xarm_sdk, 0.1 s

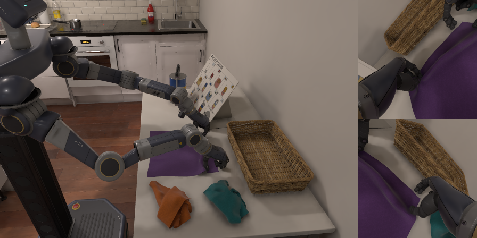R 713 -128 855, 1 0 -100, 97 22 1, 44, tips 15 18 124, 24 76 126, 6 77 125, -10 40 66, -21 39 59. L 687 89 855, -1 0 -100, -97 23 1, 0, tips 15 -49 121, 24 -54 125, 2 -50 123, -10 -43 56, -22 -42 51. Base. Camera 499 -874 1604, 7 83 -55, 100 -8 0
right.set_servo_cartesian([713.1, -127.8, 855.4, 179.2, 0.2, 102.9])
right.set_gripper_position(387)
right.move_thumb(14.8, 17.8, 124.4)
right.move_index(23.5, 76.4, 125.6)
right.move_middle(6.2, 76.6, 125.4)
right.move_ring(-9.8, 40.0, 65.9)
right.move_little(-21.1, 39.4, 59.2)
left.set_servo_cartesian([686.8, 88.9, 854.6, 179.3, -0.4, -103.2])
left.set_gripper_position(0)
left.move_thumb(15.4, -48.8, 120.8)
left.move_index(24.0, -54.4, 125.0)
left.move_middle(1.7, -50.5, 122.7)
left.move_ring(-10.1, -43.4, 55.8)
left.move_little(-21.8, -41.7, 50.8)
base.move(0.0, 0.0, 0.0)

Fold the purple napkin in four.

right.set_servo_cartesian([711.6, -127.7, 853.6, 178.0, -0.1, 102.9])
right.set_gripper_position(390)
right.move_thumb(15.0, 17.4, 124.4)
right.move_index(23.6, 76.4, 125.5)
right.move_middle(6.3, 76.5, 125.5)
right.move_ring(-9.9, 40.0, 66.1)
right.move_little(-20.8, 39.4, 59.2)
left.set_servo_cartesian([687.1, 88.9, 853.7, 179.2, -0.4, -103.2])
left.move_thumb(19.3, -71.2, 107.7)
left.move_index(20.4, -39.1, 117.5)
left.move_middle(4.6, -40.2, 116.6)
left.move_ring(-10.4, -43.0, 55.9)
left.move_little(-21.4, -41.6, 51.1)
base.move(0.0, -0.1, 0.0)
